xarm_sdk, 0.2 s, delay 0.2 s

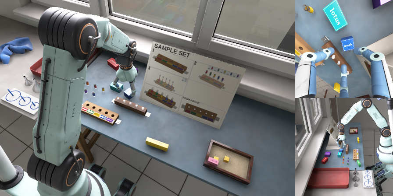R 431 25 80, -1 0 -100, 45 -89 0, 57, tips 0 -36 147, 31 18 147, -32 18 147. Base. Camera -130 -317 830, 57 24 -78, 41 -91 2
arm.set_servo_cartesian([431.2, 25.5, 79.6, -179.9, 0.7, 26.9])
arm.set_gripper_position(339)
arm.move_thumb(0.0, -36.4, 146.8)
arm.move_index(31.4, 18.2, 146.6)
arm.move_middle(-31.6, 18.2, 146.7)
base.move(0.0, 0.0, 0.0)

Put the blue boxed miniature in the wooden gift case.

arm.set_servo_cartesian([449.0, 36.9, 69.9, -180.0, 0.6, 24.5])
arm.set_gripper_position(337)
arm.move_index(31.3, 18.1, 146.6)
arm.move_middle(-31.7, 18.4, 146.6)
